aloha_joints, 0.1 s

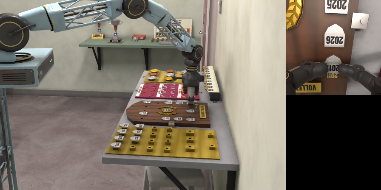R joints -17 74 19 58 -21 49 -43, 840 398 23, 1 5 -100, 18 98 6, 17, tips 0 -22 158, 30 125 156, 0 18 160, -30 120 161. Torso joints 588. Base. Camera 469 -1407 651, 6 95 -30, 100 -7 0
[-0.302, 1.293, 0.331, 1.018, -0.369, 0.846, -0.747, 0.11, 0.000, -0.022, 0.158, 0.030, 0.125, 0.156, 0.000, 0.018, 0.160, -0.030, 0.120, 0.161, 0.588, 0.000, 0.000, 0.000]

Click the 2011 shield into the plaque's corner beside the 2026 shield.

[-0.305, 1.317, 0.330, 0.999, -0.370, 0.842, -0.751, 0.12, 0.000, -0.023, 0.157, 0.030, 0.122, 0.159, 0.000, 0.018, 0.160, -0.030, 0.123, 0.158, 0.588, 0.000, 0.000, 0.001]
